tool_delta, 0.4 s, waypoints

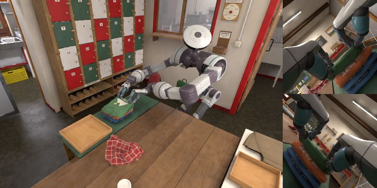R -184 782 1275, -45 69 -57, -11 -68 -73, 1, tips 22 50 153, 30 73 155, 6 71 154. L -79 779 1186, -49 69 -54, 67 69 28, 3, tips 21 -45 153, 31 -66 156, 5 -70 154. Base. Camera 902, 1 51 86, 100 -2 0

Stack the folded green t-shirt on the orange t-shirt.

R500500500501500500499t501517494i499489496m501495498 L499500501500500500497t501483494i499515494m500504498 B500500500
